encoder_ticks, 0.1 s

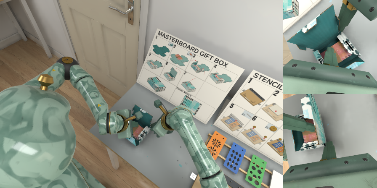R joints 73 35 -62 106 109 -97 4, 498 -68 27, -1 44 -90, 100 -2 -2, 0. L joints 94 18 -99 127 74 -109 95, 454 1 32, 56 -16 -81, -67 -66 -34, 0. Torso joints 207. Base. Camera 176 -185 748, 49 30 -82, 59 -81 6
2874,2441,1340,3256,3291,940,2096,0,3121,2257,924,3492,2896,810,3128,0,207,0,0,2048

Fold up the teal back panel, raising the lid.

2872,2435,1349,3212,3315,942,2066,0,3112,2257,920,3480,2888,820,3119,0,207,0,0,2048
